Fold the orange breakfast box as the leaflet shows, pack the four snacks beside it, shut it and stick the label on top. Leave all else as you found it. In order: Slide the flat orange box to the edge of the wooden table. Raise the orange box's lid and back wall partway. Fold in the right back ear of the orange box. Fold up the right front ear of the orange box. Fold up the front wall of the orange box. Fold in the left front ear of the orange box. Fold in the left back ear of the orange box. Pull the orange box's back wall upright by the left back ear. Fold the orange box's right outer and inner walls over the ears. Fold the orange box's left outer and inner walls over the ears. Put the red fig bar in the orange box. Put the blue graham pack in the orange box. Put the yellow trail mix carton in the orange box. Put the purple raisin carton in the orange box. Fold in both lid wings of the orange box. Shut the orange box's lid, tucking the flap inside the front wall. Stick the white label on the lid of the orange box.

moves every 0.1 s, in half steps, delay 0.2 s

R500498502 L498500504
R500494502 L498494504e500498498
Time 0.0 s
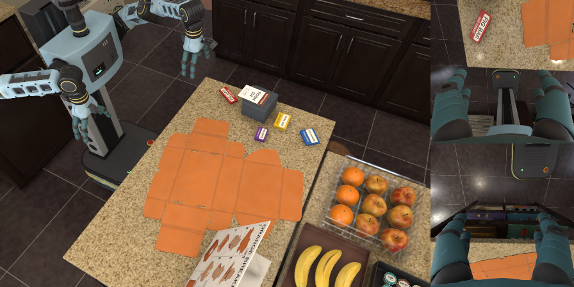C554 R386720433500600500543500590112t519434631i519566631m481566631r481434631e310673431 L479703495500600500457500410112t519566631i519434631m481434631r481566631e432677549

R498480502e502482500 L498482504e500484498
R498462504e502464500 L498462504e500466498
R498444504e502448500 L498446504e497462488
R498432504e504440502 L498432504e492466473
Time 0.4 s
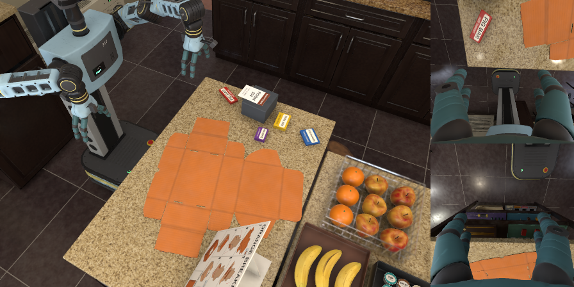C554 R386719433500600500543500590112t519434631i519566631m481566631r481434631e310672431 L479701495500600500457500410112t519566631i519434631m481434631r481566631e432676549

R500430502e504436502 L498432504e490464473
R500434502e504438502 L498436504e493456483
R500444502e502442500 L498444504e502442502
R498456504e500448496 L499458506e510424527
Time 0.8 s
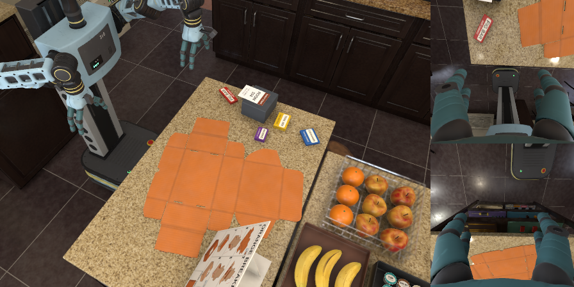C554 R386708433500600500543500590112t519434631i519566631m481566631r481434631e310663432 L479690495500600500457500410112t519566631i519434631m481434631r481566631e431669546

L497476506e510444527
Le507470517
L498498504
hold
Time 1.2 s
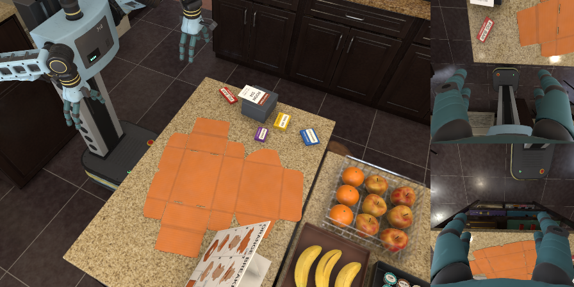C554 R386701433500600500543500590112t519434631i519566631m481566631r481434631e310654431 L479684495500600500457500410112t519566631i519434631m481434631r481566631e432657549

hold
hold
hold
B501497500
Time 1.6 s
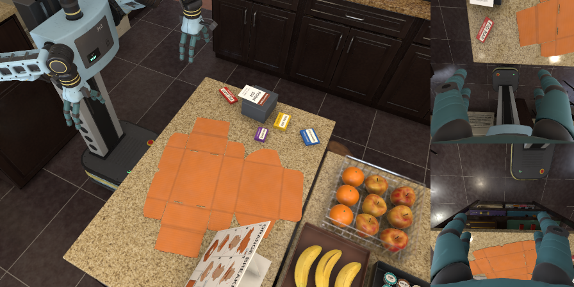C554 R386701433500600500543500590112t519434631i519566631m481566631r481434631e310654431 L479683495500600500457500410112t519566631i519434631m481434631r481566631e432658548

L497500506 B504489499
B508478498
B513466498
B516456497
B519448496
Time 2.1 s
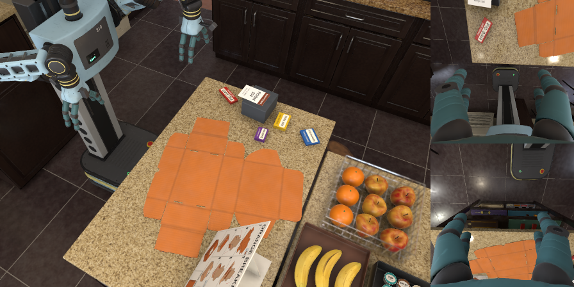C554 R386701428500600500543500590112t519434631i519566631m481566631r481434631e309654423 L478683490500600500457500410112t519566631i519434631m481434631r481566631e431658540

B521444496
B522441496
B522442496
B521444496
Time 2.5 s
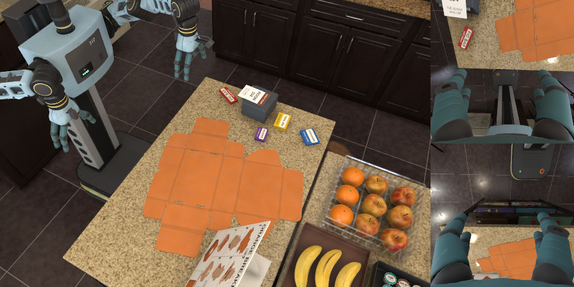C554 R382701403500600500544500590112t519434631i519566631m481566631r481434631e305654399 L475683464500600500456500410112t519566631i519434631m481434631r481566631e429658514

B519450496
B515457497
R499496508 B512467498
B508478499
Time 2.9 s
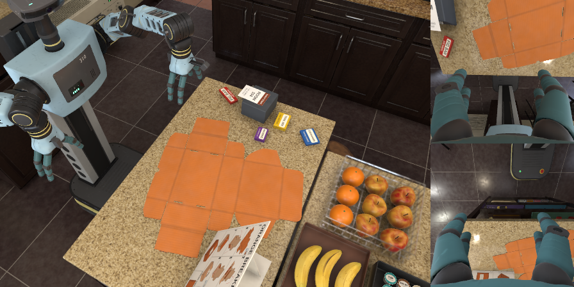C554 R378701378500600501545499589112t519434631i519566631m481566631r481434631e302654377 L472683438500600501455500411112t519566631i519434631m481434631r481566631e427658491

hold
hold
L497500512
hold
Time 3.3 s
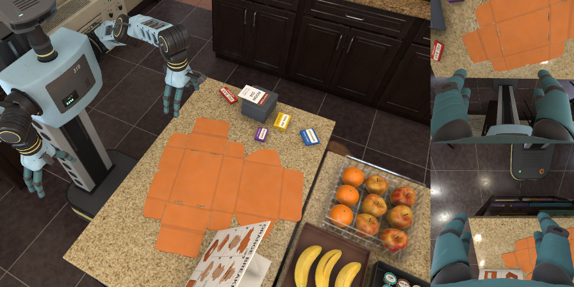C554 R377701370500600501545499589112t519434631i519566631m481566631r481434631e301654371 L471683429500600501454500411112t519566631i519434631m481434631r481566631e426658486

hold
hold
hold
hold
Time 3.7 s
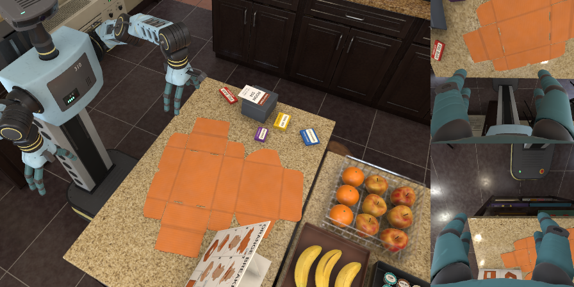C554 R377701371500600500546500589112t519434631i519566631m481566631r481434631e301654371 L471683431500600500454500411112t519566631i519434631m481434631r481566631e426658485

hold
hold
hold
hold
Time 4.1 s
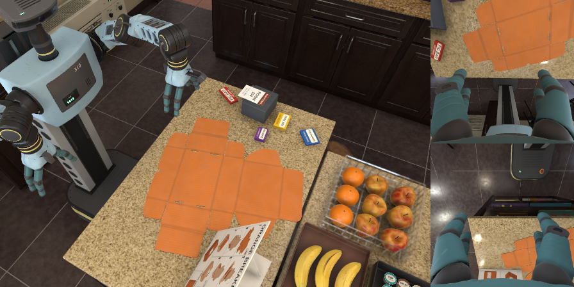C554 R377701371500600500546500589112t519434631i519566631m481566631r481434631e301654371 L471683431500600500454500411112t519566631i519434631m481434631r481566631e426658485

hold
R500498502
R503498494498496496500
R506500478499488490500
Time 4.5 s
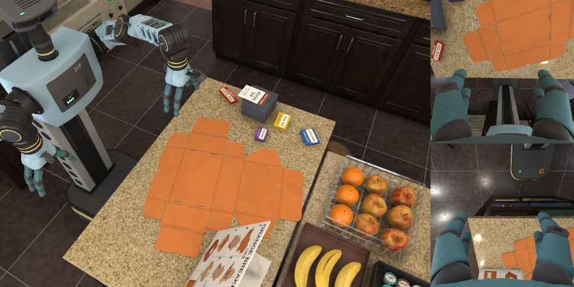C554 R377701371500600500546500589112t519434631i519566631m481566631r481434631e301654371 L471683430500600500454500411112t519566631i519434631m481434631r481566631e426658485

R512502455496478482500
R518506431492466475500e484548477
R524510410486454471500
R529520392481444466500
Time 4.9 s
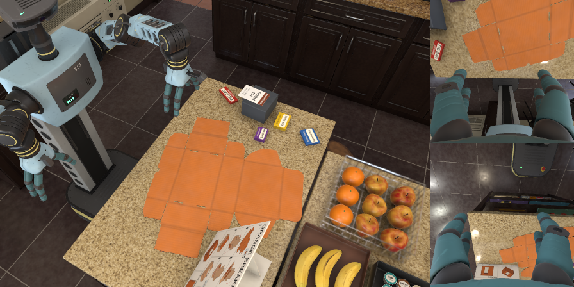C554 R379701364508600500536497593112t519434631i519566631m481566631r481434631e299660369 L471683430500600500454500411112t519566631i519434631m481434631r481566631e426658485

R539530379473432466500e496598459
R549546372463422467500e508612457
R563560371452414472500e526622454
R581574381442406479500
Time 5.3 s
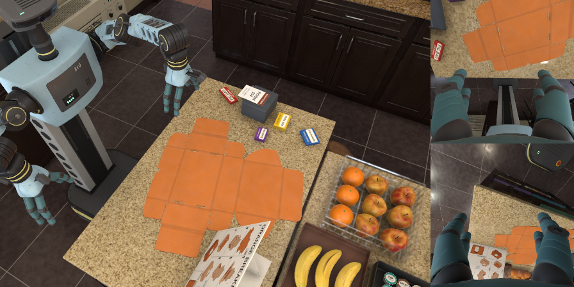C554 R385705348526596496506503600112t519434631i519566631m481566631r481434631e297670364 L471683430500600500454500411112t519566631i519434631m481434631r481566631e426658485

R603580397431398486500e570624458
R628582419420392495500e593614466 Le500502498
R651576445409386504500e613598474
R669562473400382513500e626582483
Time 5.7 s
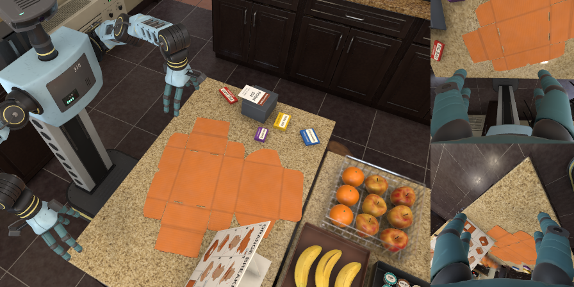C554 R399717327544589486455534583112t519434631i519566631m481566631r481434631e304690357 L471683430500600500454500411112t519566631i519434631m481434631r481566631e426657485

R683542500394382519500e637560492
R687520522389384524500e640542502
R683496542387390526500
R670476557387400528500
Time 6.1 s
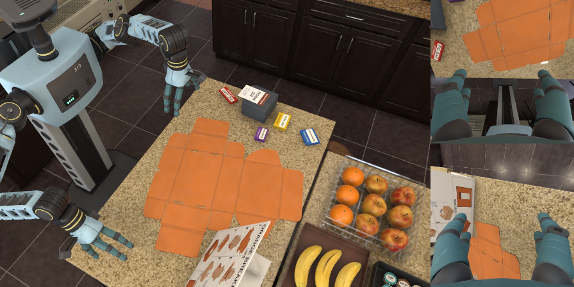C554 R431728322553579471417555499112t519434631i519566631m481566631r481434631e330707354 L471683430500600500454500411112t519566631i519434631m481434631r481566631e426658485

R653462566393412527500
R631454568404424524500
R607454562418438521500
R580460551434454516500
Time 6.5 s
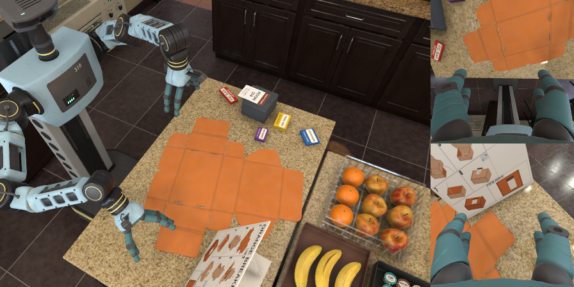C554 R455724330560568458427525436112t519434631i519566631m481566631r481434631e346708356 L471683430500600500454500411112t519566631i519434631m481434631r481566631e426658485

R553470539453470510500
R528480525474484504500
hold
hold
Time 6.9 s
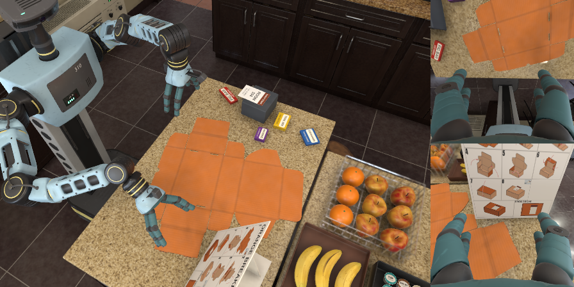C554 R469718338567557452446492416112t519434631i519566631m481566631r481434631e357706360 L471683430500600500454500411112t519566631i519434631m481434631r481566631e426658485

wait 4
R498498504
R497496506
hold
hold
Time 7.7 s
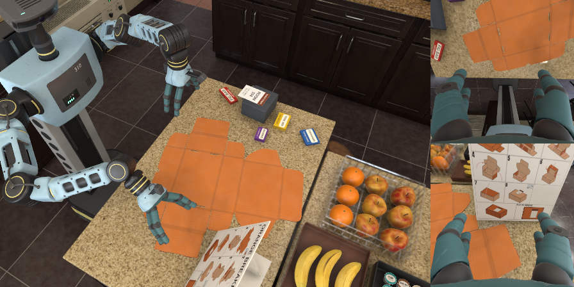C554 R470718339567556451447490416112t519434631i519566631m481566631r481434631e358705360 L471683430500600500454500411112t519566631i519434631m481434631r481566631e426658485

hold
R508506501t500502500i500498500m500498500r500502500 L515520513497496492500t500498500i500502500m500502500r500497500
R518516498t500512500i500488500m500488500r500512500 L532540521491494483500t500488500i500512500m500512500r500488500
R531524495 L553566535486490473500t500488500i500512500m500512500r500488500e548456621
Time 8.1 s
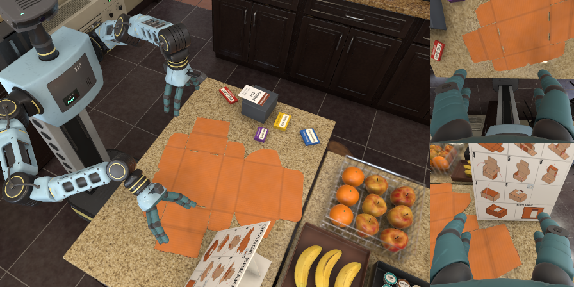C554 R469717339567556451447490416112t519434631i519566631m481566631r481434631e358705360 L471683430500600500454500411112t519566631i519434631m481434631r481566631e426658485

R539530495t500511500i500489500m500489500r500511500 L571584542481488462500t500489500i500511500m500511500r500489500e551474627
R547536492t500511499i500490499m500490499r500510499 L582598545478488456500t500489500i500511500m500511500r500489500e552494621
R553544491t500511500i500489500m500489500r500511500 L588604546476486452500t500489500i500511500m500511500r500489500e547512608
R553548489t500511500i500489500m500489500r500511500 L588606546478486450500t500489500i500511500m500511500r500489500e546530592
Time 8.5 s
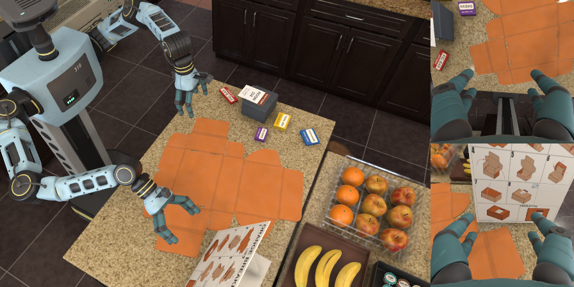C554 R475722338567556451447490416091t519447631i519554631m481554631r481446631e362706362 L481695435517598494460501408091t519553631i519446631m481446631r481554631e432651502

R551548490t500505500i500489500m500490500r500510500 L590610546480486448500t500496500i500510500m500510500r500490500e549550579
R543548492t500505500i500496500m500496500r500504500 L591610544480486448500t500495500i500508500m500508500r500492500e549562564
R535548493498498500500i500496500m500496500r500504500 L593612544482486448500t500499500i500500499m500500499r500499500e550578553
R524546496t500506500i500494500m500493500r500507500 L587610542484486450500t500494499i500508499m500508499r500492499e545586540
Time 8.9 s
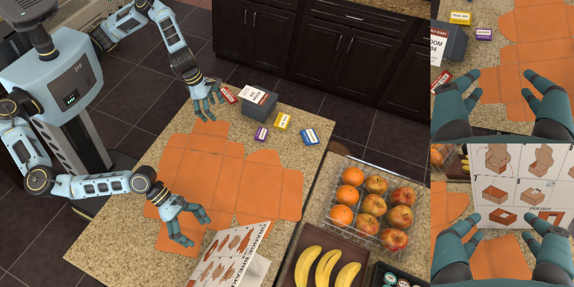C554 R484730336567556451447490416067t519458631i519542631m481542631r481458631e370707367 L497712443545588486468501405068t519543631i519458631m481458631r481542631e439654518

R516542497t500501500i500499500m500499500r500501500 L579608539486486453500t500483497i500525495m500525495r500475495e542596528
R508536499500500500500t500505499i500492499m500493499r500507499 L562600529489488463500t500498500i500503500m500503500r500497500e533590513
R502530500t500499500i500501500m500501500r500499500 L544592522492492473500i500496500m500496500r500505500e522570500
R498522500 L525574514495496484500t500508501
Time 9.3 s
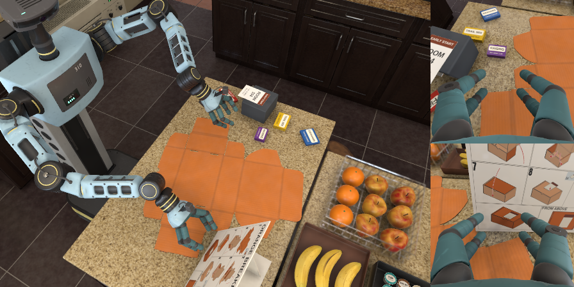C554 R489738335568556452448489415060t519462631i519538631m481538631r481462631e375709372 L512730449568572484476500403045t519532630i519471630m481471630r481528630e447667526

R496516502 L509554509
L502530504
hold
L500504502
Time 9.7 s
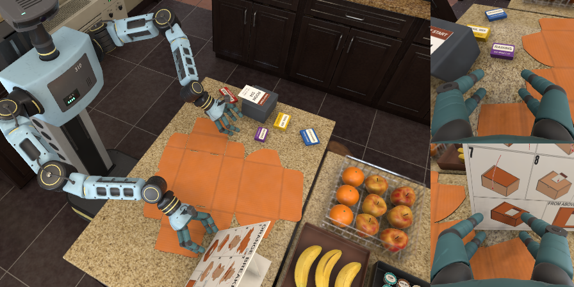C554 R489742335567556452448489415061t519462631i519538631m481538631r481462631e376710373 L517743451575565484479500402060t519538631i519462631m481462631r481538631e450677527

hold
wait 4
R496498500 L496498502
hold
hold
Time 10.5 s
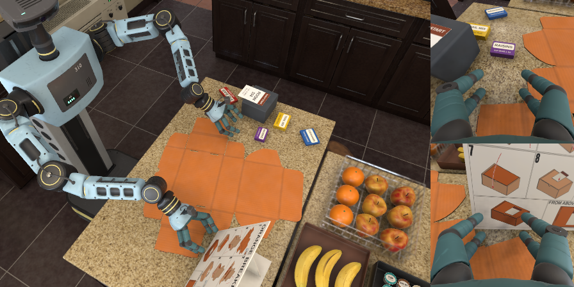C554 R489742335567556452448489415061t519461631i519539631m481538631r481462631e376710373 L517743451575564484479500402060t519538631i519462631m481462631r481538631e450678526

L498498502
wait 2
R498510504 L498508500
R498520504 L498518498500498498500
R495524506 L496520498
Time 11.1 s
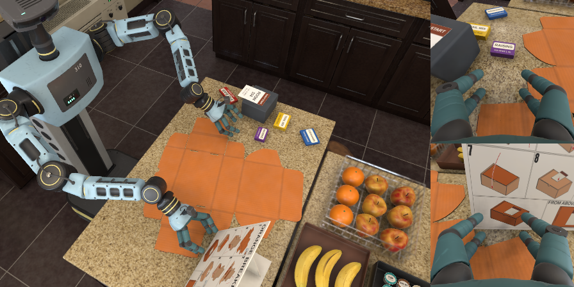C554 R489742335567556452448489415061t519461631i519539631m481538631r481462631e376710373 L517743451575564484479500402060t519538631i519462631m481462631r481538631e450678527

R493516507 L492514497
R487506513 L484506495
R482500519 L477502492
R476500520 L478500496500502500500
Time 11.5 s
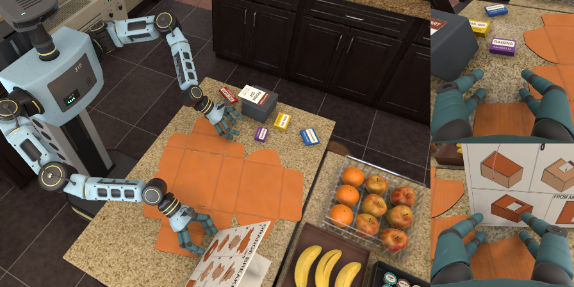C554 R488745336567556452448489415061t519461631i519539631m481538631r481462631e375712373 L516746451575564485480500402060t519538631i519462631m481462631r481538631e450679525

R474500518 L484500503500504500500
R468500519 L487498511500506500500
R458500524 L486498517500508500500
R443500533500500500500 L482498523500510502500
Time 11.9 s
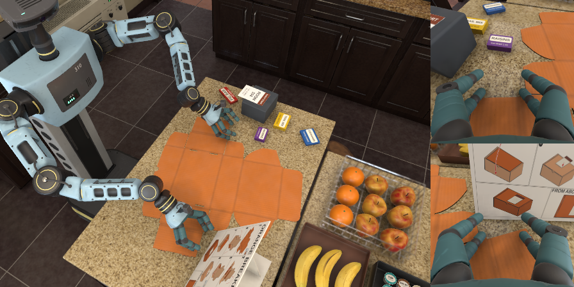C554 R485745338567556451448489415061t519461631i519539631m481538631r481462631e372713371 L514747450575564484479500402060t519538631i519462631m481462631r481538631e450679525

R430500540 L477500528500512500500
R415500549r500498499 L473500532500516500500
R407500556 L469500535500518500500e494512566
R400500562 L467498537500518500500e492514570
